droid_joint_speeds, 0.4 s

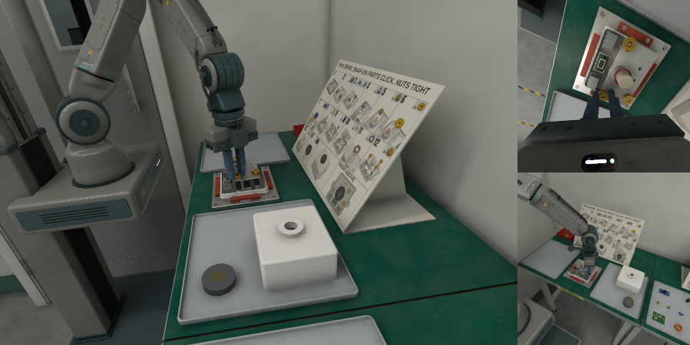R joints -26 32 -60 123 39 47 2, 432 -159 72, 0 0 -100, 87 49 0, 16. Torso joints 451. Base. Camera 447 -750 376, 6 88 -47, 99 -11 -9

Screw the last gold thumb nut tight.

[-0.24, 0.33, -0.43, 0.00, 0.42, 0.28, 1.70, 1.00, -0.001, 0.000, 0.000, 0.000]
